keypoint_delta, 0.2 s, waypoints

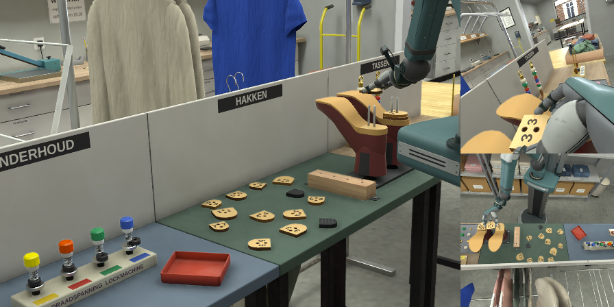R 417 356 1894, -66 50 56, 65 1 76, 36, tips 15 10 124, 15 78 125, 6 44 68. Base. Camera 1440, -1 28 96, 100 4 0

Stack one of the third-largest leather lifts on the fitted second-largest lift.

R548502525521500529508500501t500505500i500496499m500500501 B500500500
